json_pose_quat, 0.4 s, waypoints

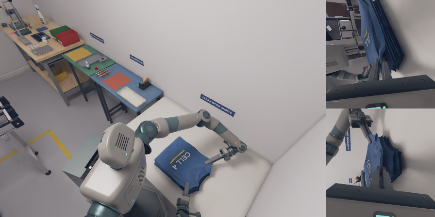R 360 194 83, -8 92 -39, 4 -39 -92, 8. L 452 391 83, -72 -55 -43, 33 27 -91, 9. Base. Camera 351 -243 1276, -23 63 -74, 94 34 0
{"right": {"position": [0.360, 0.194, 0.083], "rotation": [0.552, -0.833, -0.040, 0.023], "gripper": 0.008}, "left": {"position": [0.452, 0.391, 0.083], "rotation": [0.239, -0.368, -0.760, 0.480], "gripper": 0.009}, "base": [0.000, 0.000, 0.000]}

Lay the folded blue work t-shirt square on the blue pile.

{"right": {"position": [0.360, 0.194, 0.086], "rotation": [0.551, -0.833, -0.040, 0.023], "gripper": 0.029}, "left": {"position": [0.452, 0.391, 0.086], "rotation": [0.241, -0.370, -0.760, 0.477], "gripper": 0.019}}
